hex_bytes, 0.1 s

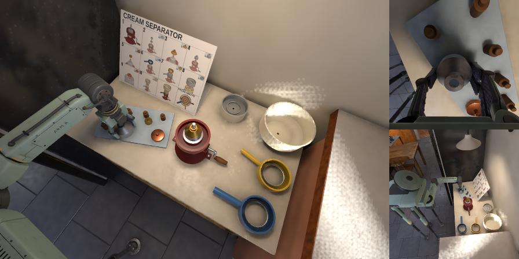R -261 650 319, 0 100 0, 58 0 81, 67. Base. Camera 690, 4 90 44, 100 -4 0

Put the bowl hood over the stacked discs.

7FA7FD7AF800800800825800800800
